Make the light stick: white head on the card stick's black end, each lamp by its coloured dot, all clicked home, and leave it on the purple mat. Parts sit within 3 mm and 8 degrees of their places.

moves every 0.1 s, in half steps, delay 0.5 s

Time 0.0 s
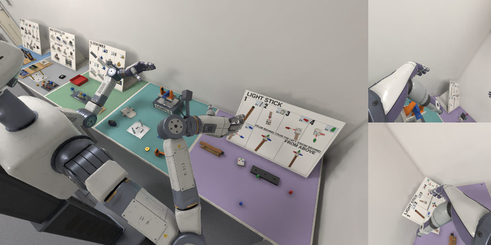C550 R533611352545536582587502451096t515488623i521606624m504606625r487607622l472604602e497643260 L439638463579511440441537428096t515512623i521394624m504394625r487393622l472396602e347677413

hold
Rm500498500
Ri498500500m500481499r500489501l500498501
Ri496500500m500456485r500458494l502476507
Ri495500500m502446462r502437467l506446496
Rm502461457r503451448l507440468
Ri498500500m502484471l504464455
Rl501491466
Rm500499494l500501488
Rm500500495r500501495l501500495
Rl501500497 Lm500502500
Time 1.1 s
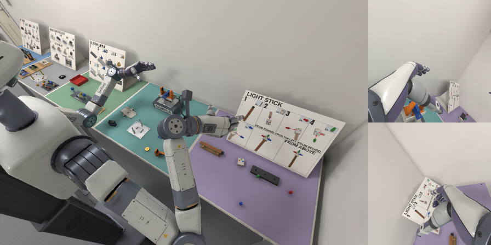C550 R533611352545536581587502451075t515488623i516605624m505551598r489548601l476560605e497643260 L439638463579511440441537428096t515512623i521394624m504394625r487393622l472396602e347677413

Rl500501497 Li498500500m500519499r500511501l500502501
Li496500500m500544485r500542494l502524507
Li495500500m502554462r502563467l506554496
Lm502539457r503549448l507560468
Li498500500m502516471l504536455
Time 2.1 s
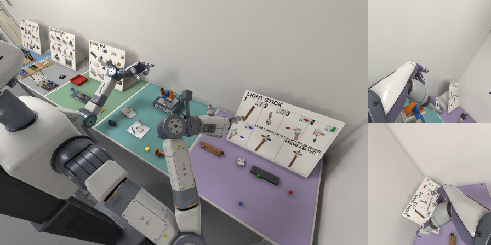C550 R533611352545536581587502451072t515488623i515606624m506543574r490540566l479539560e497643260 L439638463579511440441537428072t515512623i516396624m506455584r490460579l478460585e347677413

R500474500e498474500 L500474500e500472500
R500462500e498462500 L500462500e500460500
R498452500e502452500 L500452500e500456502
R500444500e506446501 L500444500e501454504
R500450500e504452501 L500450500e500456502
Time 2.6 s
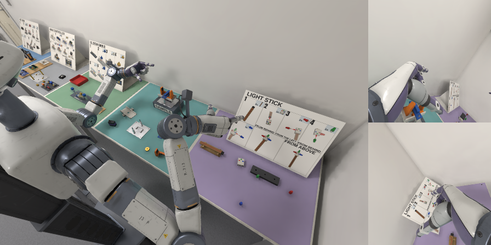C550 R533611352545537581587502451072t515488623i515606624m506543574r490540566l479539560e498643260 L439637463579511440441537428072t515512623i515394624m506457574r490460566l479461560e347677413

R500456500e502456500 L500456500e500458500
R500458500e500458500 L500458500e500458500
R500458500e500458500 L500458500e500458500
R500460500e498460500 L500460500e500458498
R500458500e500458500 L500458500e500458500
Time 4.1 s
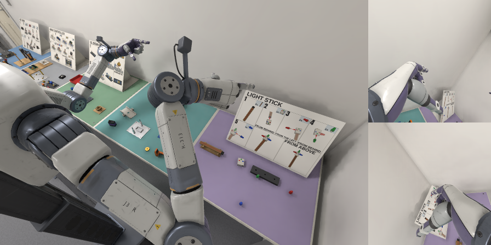C550 R533577352545537581587502451072t515488623i515606624m506543574r490540566l479539560e498610260 L439603463579511440441537428072t515512623i515394624m506457574r490460566l479461560e347645413

hold
hold
hold
R520532503487492503500t500509502i500492502 L499506496501498506500t500495501i500504501
R542568506474484506500t500512502i500489502 L500516492502496511500
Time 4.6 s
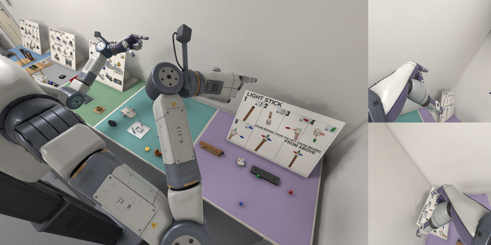C550 R533572352545537582587502451072t515488623i515606624m506543574r490540566l479539560e497604260 L439599463579511440441537428072t515512623i515394624m506457574r490460566l479461560e347638413

R552586506467480509500t500513501i500487500e474522479 L500522490501496513500t500493501i500506501
R552584506468478507500t500509497i500489494e481504477 L502522490501496515500t500493501i500508501
R552584506468478507500t500509492i500489488e490492481 L500520492501496515500t500494500
R550584508468480507500t500511485i501488484e499484485 L500520492501496515500t500496500i500505500
R549584510468480507500t500510485i500494490e510474494 L500520492501496515500t500496500i500504500
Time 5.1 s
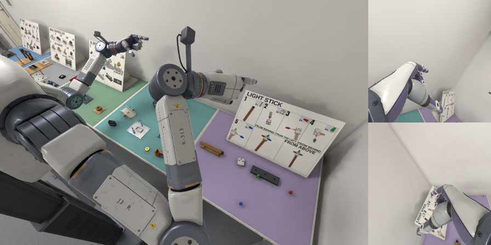C550 R535577353541542581589501454064t515493624i515600625m506543574r490540566l479539560e497605259 L439600463580513441441536428067t515509624i515397625m506457574r490460566l479461560e346639413

R551586510468480507500t500504491i500497494e517464498 L500520492501496515500t500495500i500504500
R552584508468478507500t500501498i499500500e522454501 L500520490501496515500i500504500
R547584509468478507500t500506500i501495499m500500498r500500498l500500499e529444507 L500520490501496515500t500496500i500504500
R538578511470476505500t500503499i500498499m501500500r500501500l501500500e531438509 L498522489501496513500t500496500i500504500
R528572513474474506500t501507498i501494497m500500498r500501498l501500498e530438513 L498524489501496513500t500496500i500504500
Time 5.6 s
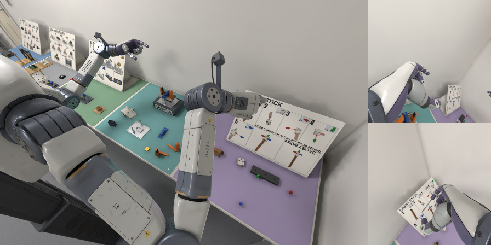C550 R548600354523567571596496473033t516512613i516578611m506543574r490540566l479539560e493606255 L439606460579523444439529426053t515500624i515407626m506457574r490460566l479461560e341639412

R517568514476470505500t501499499i500502500m500500501r500500501l500500501 L498528489503496513500t500496500i500504500
R509564514481468504500t500498499 L497530487503496513500t500496500i500504500
R505560514483466502500 L497530487501496513500t500496500i500504500
R503560513483466502500 L497530487501496515500t500496500i500505500
R500562516483464504500 L497530487501496515500t500497500i500505500
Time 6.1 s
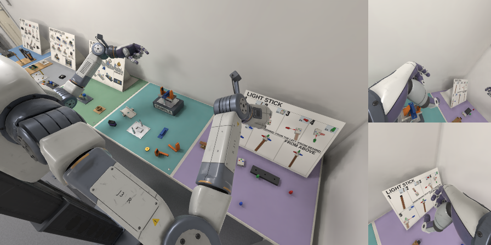C550 R559623356506585552600497494025t516519608i516575607m507543573r490540565l479539559e499594255 L439612458578534447439522424044t515494625i516414626m506457574r490460566l479461560e337640412

R500562516483464504500 L497532487503494513500t500497500i500505500
R500560516483464502500 L497530487503494513500t500497500i500505500
R498562516483464502500 L496530489501496513500t500496500i500505500
R496556518484464500500 L496528489501496513500t500496500i500505500
R496550518486464499500 L498528489502496511500t500496500i500505500
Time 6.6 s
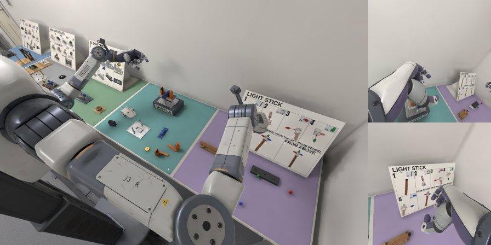C550 R560640359489593535597502524027t516518606i516576608m506543574r490540566l478539560e504588261 L438620455575544451440515422034t515488625i516421626m506457574r490460566l479461560e333641410

R492538517490464498500 L498524489502496509500t500495500i500506500
R486528515495462497500 L498520491502498507500t499495500i499506500
R484520515496460493500 L498518491502498507500t500495500i500506500
R482516514498462493500 L498516491501498504500t500495500i500506500
R482514514499462494500 L498518493501498504500t500495500i500507500
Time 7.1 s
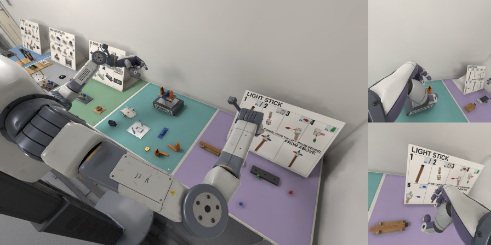C550 R559655363479597515584510554027t516518606i516576608m506543574r490540566l478539560e504601271 L437628452572553455442510419025t515483625i516428626m506457574r490460566l479461560e330642408

R482516514499462494500 L498518493501498504500t500495500i500506500
R482516514498460493500 L498518493501498506500t500495500i501507500
R482514514498460493500 L498516493501498506500t500495500i501507500
R480514516499460494500 L499516494503498505500t500495500i501507500
R483516512499462494500 L499516494501498504500t500494500
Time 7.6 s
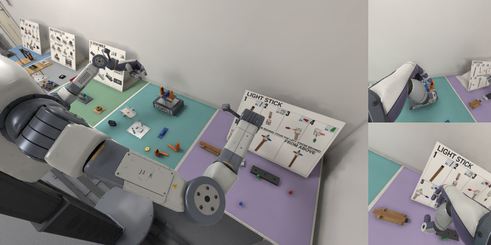C550 R556662367480598504561510578027t516518606i516576608m506543574r490540566l478539560e505606278 L437633450570558457443508418013t515475625i516437626m506457574r490460566l479461560e328643406

R482516514498462493500 L498518491501498504500t500494500
R482516514498462493500 L498518491501498504500t500494500
R480516514499462494500 L498518493501498506500t500494499
R481514512499462494500 L499516494501498506500t500494499
R480514514498460493500 L498518493503498505500i500503499
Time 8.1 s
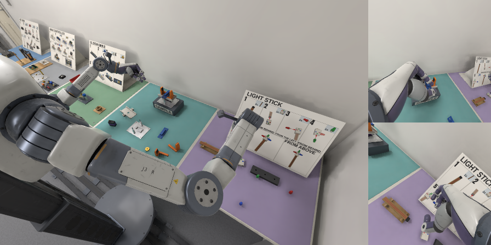C550 R551666370486599496530508595027t516518606i516576608m506543574r490540566l478539560e504609282 L436638448568562460445507417000t515468625i517448626m506457574r490460566l478461560e327644404

R482516514498460493500 L498518491503498505500t501489496i502512496m500500498r500500498l500500498
R480516514498462493500 L498516493501498504500t500496499i501505499m500500497r500500497l501500497
R480516514499462494500 L499516494501498504500t500496499m500500497r500500497
R480516514499460494500 L498518493501498506500i500505499m500500497r500500497l501500498
R483516512498462493500 L498518491501498506500m500500497r500499498l500499498
